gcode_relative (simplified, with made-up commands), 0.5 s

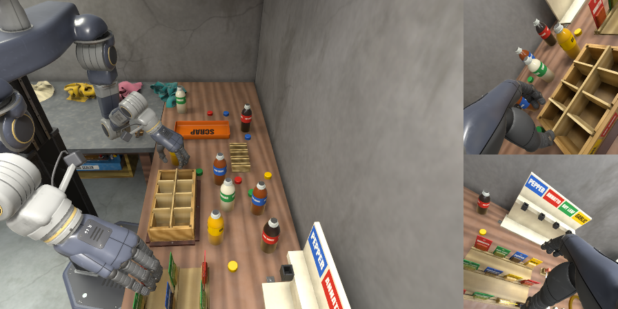R 430 -411 350, 0 0 -100, 100 0 0, 96, tips 15 -12 123, 21 106 124, 4 106 125, -13 107 122, -28 104 102. L 352 63 159, 1 8 -100, -98 18 0, 48, tips 15 -17 124, 23 -80 126, 6 -80 125, -10 -40 66, -21 -39 60. Base. Camera 636 -624 834, -8 75 -66, 99 14 4

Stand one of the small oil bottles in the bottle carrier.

T2 G91 G1 X-21.0 Y76.2 Z12.4 A-2.3 B1.2 C-20.7 S39.6
T2 M100 (thumb) 0.0 -4.4 -0.5
T2 M100 (index) 0.0 2.7 -0.5
T2 M100 (middle) -0.5 2.2 -0.5
T2 M100 (ring) -0.2 -0.3 -1.2
T2 M100 (little) -0.1 0.1 -1.0
